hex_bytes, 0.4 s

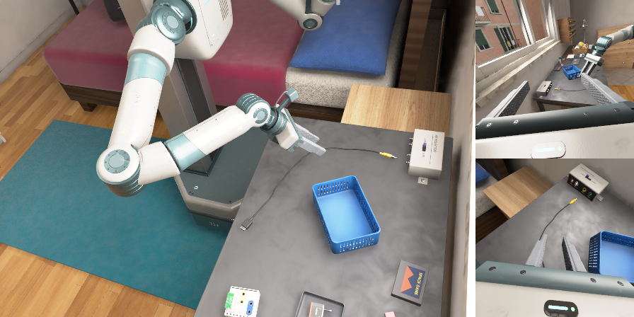R 74 865 753, 60 79 15, 26 -1 -97, 37. L 256 634 1113, -1 19 -98, -100 4 2, 128. Camera 944, -13 75 64, 98 18 0

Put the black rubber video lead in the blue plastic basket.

67C7426749367F767FAF3800800800800800800000
